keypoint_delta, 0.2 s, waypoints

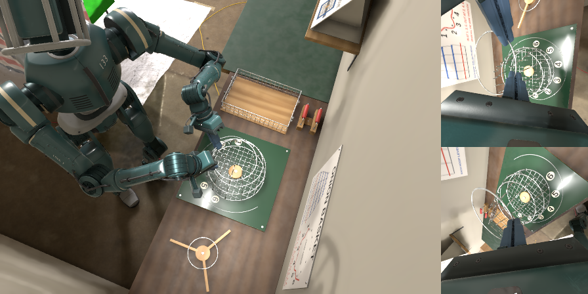R 5 1015 396, 50 81 31, -76 58 -30, 2. L 18 1016 476, 37 81 -45, -64 57 52, 2. Base. Camera 1297, 3 91 42, 100 -3 0

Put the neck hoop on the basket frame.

R517508532492504502500499503 L513509533506498502501503508 B500500500
